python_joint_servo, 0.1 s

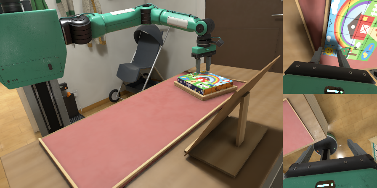R joints 116 45 -90 107 -67 102 -116, 515 -199 330, 0 0 -100, 0 -100 0, 110. L joints 65 100 -78 86 95 -79 -20, 370 760 67, -2 0 -100, -9 -100 0, 49. Torso joints 586. Base. Camera 1077 73 385, -83 38 -41, 46 88 -11
right.servo_j([2.022, 0.779, -1.571, 1.859, -1.167, 1.778, -2.019])
right.gripper.move(0.110)
left.servo_j([1.136, 1.749, -1.355, 1.492, 1.659, -1.377, -0.344])
left.gripper.move(0.049)
torso.move(0.586)
base.move(0.000, 0.000, 0.000)

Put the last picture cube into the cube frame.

right.servo_j([2.023, 0.780, -1.571, 1.860, -1.167, 1.778, -2.018])
left.servo_j([1.139, 1.753, -1.345, 1.496, 1.658, -1.390, -0.343])
left.gripper.move(0.054)
